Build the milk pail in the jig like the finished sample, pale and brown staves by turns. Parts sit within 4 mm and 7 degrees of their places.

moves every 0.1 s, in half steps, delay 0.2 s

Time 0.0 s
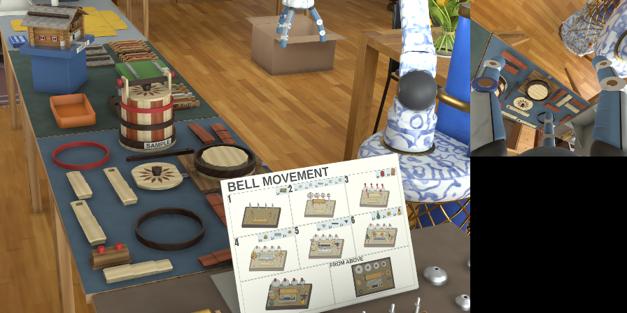C526 R552637732500600500551500414142t500418647i571541647m429541647e631590738

hold
R500490500t500506500i495497500m505497500
R500476500t500512500i490494500m510494500
R500476500i490494500m510494500
R500488500t500509499i491495499m509495499
Rt500506500i491495500m509495500
Rt500506500i490495500m510495500
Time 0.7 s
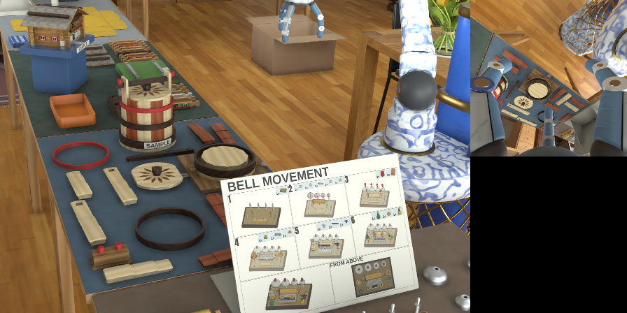C526 R552634732500600500552500414124t500430647i561535647m439535647e630589737

Rt500506500i490494500m510494500
Rt500507500i490494500m510494500
Rt500507500i490494500m510494500
Rt500508500i490494500m510494500
Rt500508500i491495500m509495500
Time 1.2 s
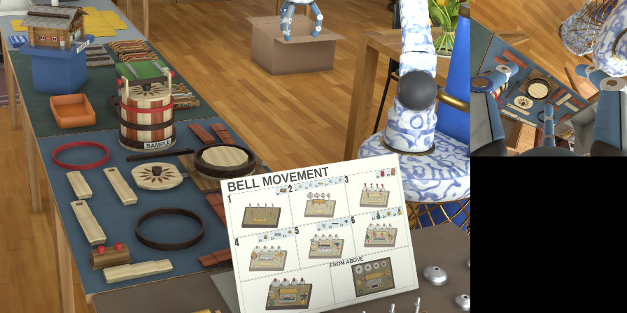C526 R552634732501600500551500414097t500439647i547527647m453527647e630589737

Rt500509500i496498500m504498500
R500494500t500509500i497498500m503498500
R500482500t500509500i498499500m502499500e500482500
R500466500t500504500i492495499m508495499e500464500
R500452500t500501500i499500500m501500500e500454500
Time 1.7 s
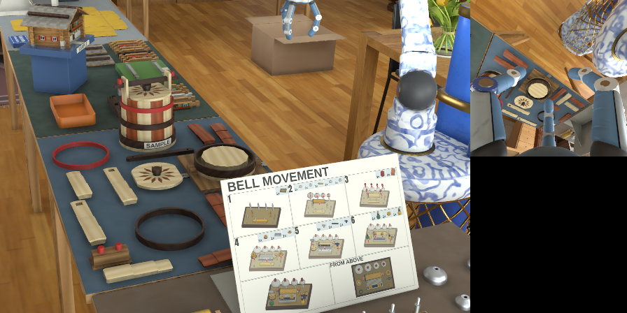C526 R552633732501600500551500414074t500452647i538522647m462522647e630589737

R500446500t500502499i498499499m502499499e498454499
R500446500t500503500i503502500m497501500e498454499
R500452500i502501500m498501500e499454498
R500456500e500456500
R499458498e500456500
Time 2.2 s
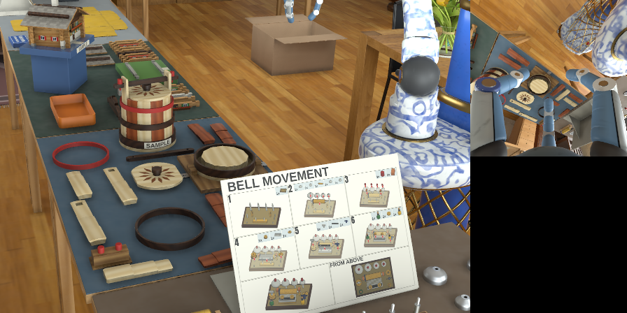C526 R552620732500600500551500414067t500457646i535520646m465520646e630579737

R499456498e500456500
R500458500e500456500
R500468500e503458503
R500484500e503474503
R500496500
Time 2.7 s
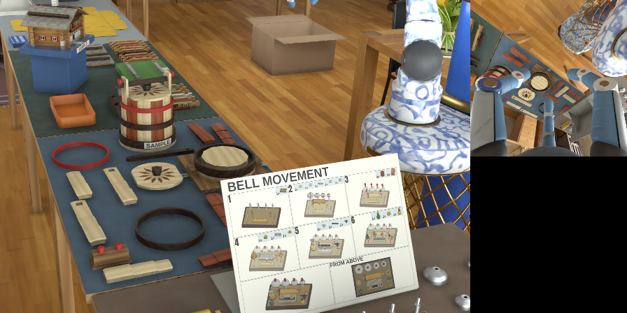C526 R552609732501600500551500414068t500458647i536521646m464521646e630567737

hold
hold
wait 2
B503499501
B509498504
B517496507
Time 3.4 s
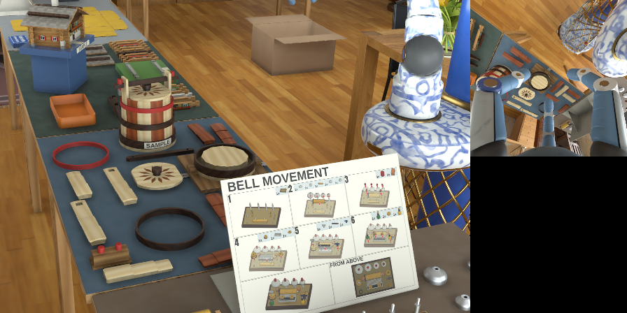C526 R552608732501600500551500414068t500458647i536521646m464521646e630564737

B524494510
B531492512
B536490515
B541489517
B545488519
